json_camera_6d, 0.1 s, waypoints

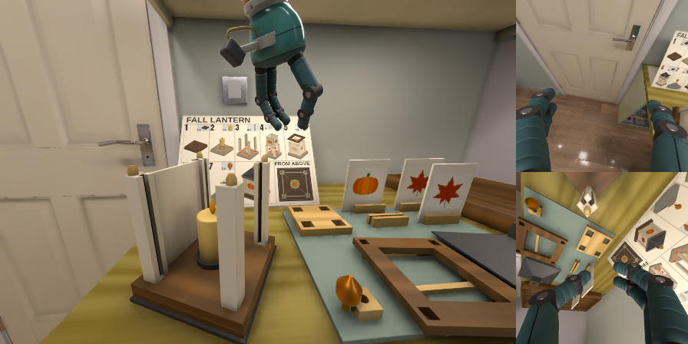R 57 -91 299, 30 80 53, -61 -26 74, 32, tips 0 -25 145, 12 24 147, -12 24 147. L -472 -128 88, -15 44 89, 98 -6 20, 126, tips 0 75 145, 12 -74 147, -12 -74 147. Base. Head 0 14. Camera 214, 0 -97 -24
{"right": {"position": [0.057, -0.091, 0.299], "rotation": [-0.730, 0.545, -0.411, -0.615, -0.262, 0.744], "gripper": 0.032, "thumb": [0.000, -0.025, 0.145], "index": [0.012, 0.024, 0.147], "middle": [-0.012, 0.024, 0.147]}, "left": {"position": [-0.472, -0.128, 0.088], "rotation": [-0.141, -0.898, 0.416, 0.978, -0.062, 0.200], "gripper": 0.126, "thumb": [0.000, 0.075, 0.145], "index": [0.012, -0.074, 0.147], "middle": [-0.012, -0.074, 0.147]}, "base": [0.000, 0.000, 0.000], "head": [-0.001, 0.245]}

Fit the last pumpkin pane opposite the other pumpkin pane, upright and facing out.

{"right": {"position": [0.133, -0.096, 0.328], "rotation": [-0.818, 0.507, -0.271, -0.446, -0.261, 0.856], "gripper": 0.031, "thumb": [0.000, -0.024, 0.145], "index": [0.012, 0.024, 0.147], "middle": [-0.012, 0.023, 0.147]}, "left": {"position": [-0.473, -0.127, 0.088], "rotation": [-0.142, -0.898, 0.418, 0.978, -0.061, 0.200], "gripper": 0.126, "thumb": [0.000, 0.075, 0.145], "index": [0.012, -0.074, 0.147], "middle": [-0.012, -0.074, 0.147]}, "base": [0.000, 0.000, -0.001], "head": [0.005, 0.244]}
